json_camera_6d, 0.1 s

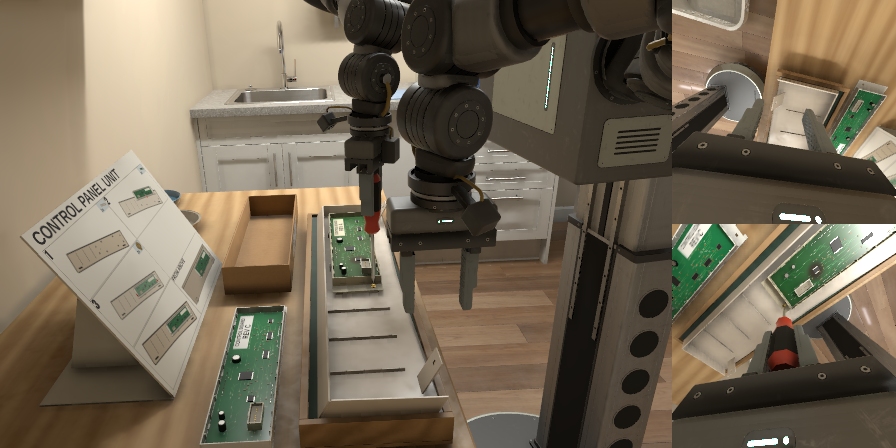R 59 -32 880, 4 92 38, 38 -37 85, 28. L 117 86 606, 4 92 38, -100 5 -2, 55. Base. Camera 516, -3 -92 -38
{"right": {"position": [0.059, -0.032, 0.880], "rotation": [-0.924, -0.107, 0.368, 0.381, -0.368, 0.848], "gripper": 0.028}, "left": {"position": [0.117, 0.086, 0.606], "rotation": [0.036, 0.380, -0.924, -0.998, 0.054, -0.017], "gripper": 0.055}, "base": [0.000, 0.000, 0.000]}

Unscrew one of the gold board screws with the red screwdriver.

{"right": {"position": [0.060, -0.033, 0.880], "rotation": [-0.630, -0.272, 0.728, 0.775, -0.278, 0.567], "gripper": 0.000}, "left": {"position": [0.117, 0.086, 0.606], "rotation": [0.036, 0.380, -0.924, -0.998, 0.054, -0.017], "gripper": 0.055}, "base": [0.000, 0.000, 0.000]}
